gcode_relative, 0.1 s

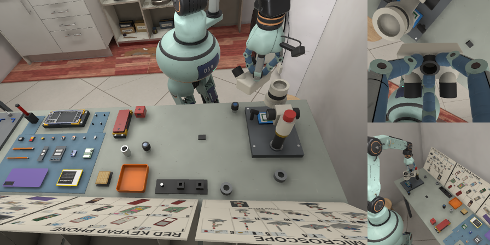R 433 -141 1094, -2 2 -100, -56 -83 0, 22, tips 0 -17 146, 17 10 146, -17 11 146. Base. Camera 682 -597 1514, -52 33 -79, 67 74 -13

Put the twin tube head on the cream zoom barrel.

G91 G1 X8.3 Y10.6 Z4.0 A0.1 B0.1 C-7.4 S7.0
